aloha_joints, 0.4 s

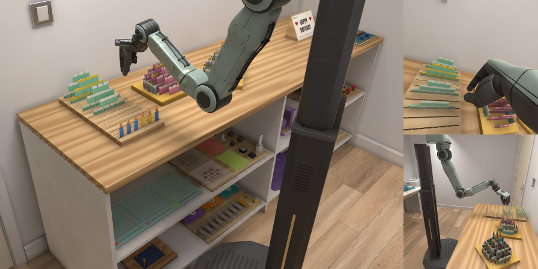R joints 20 17 102 -10 -76 27, 668 -224 176, 20 5 -98, 70 -71 11, 0, tips 20 43 149, 21 70 150, 8 53 90, -13 48 79. Torso joints 737. Base. Camera -168 1098 914, 29 -78 -56, -93 -37 4
[0.350, 0.296, 1.778, -0.171, -1.322, 0.474, 0.00, 0.020, 0.043, 0.149, 0.021, 0.070, 0.150, 0.008, 0.053, 0.090, -0.013, 0.048, 0.079, 0.737, 0.000, 0.000, 0.000]

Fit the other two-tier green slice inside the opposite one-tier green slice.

[0.332, 0.301, 1.707, -0.054, -1.254, 0.318, 0.00, 0.020, 0.043, 0.149, 0.021, 0.070, 0.150, 0.008, 0.053, 0.089, -0.013, 0.048, 0.080, 0.737, 0.000, 0.000, 0.000]
